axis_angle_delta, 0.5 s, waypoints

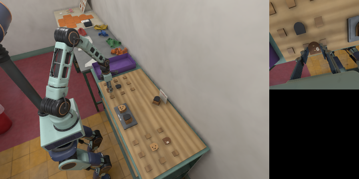R 380 283 82, 0 0 -100, -1 -100 0, 48. Base. Camera 216 -611 995, 28 62 -73, 90 -44 -3

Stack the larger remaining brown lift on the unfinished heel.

position: 2.6 -17.3 3.2; rotation: -0.78 0.62 0.03 0.4; gripper: 4.5
